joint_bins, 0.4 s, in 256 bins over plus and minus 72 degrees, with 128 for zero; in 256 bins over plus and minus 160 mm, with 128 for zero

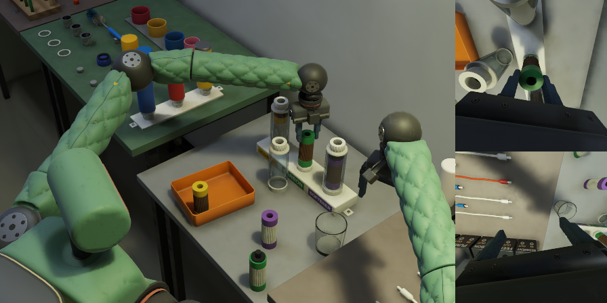R joints 154 69 -129 114 -63 102 -140, 591 -454 233, 0 0 -100, 0 100 0, 110. L joints 111 12 -107 74 -67 84 107, 879 -87 70, 0 0 -100, 76 -65 0, 44. Torso joints 507. Camera -467 -785 1292, 61 45 -65, 58 -81 -2

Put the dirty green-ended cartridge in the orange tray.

128 128 128 128 128 128 128 255 129 128 128 128 128 129 128 73 128
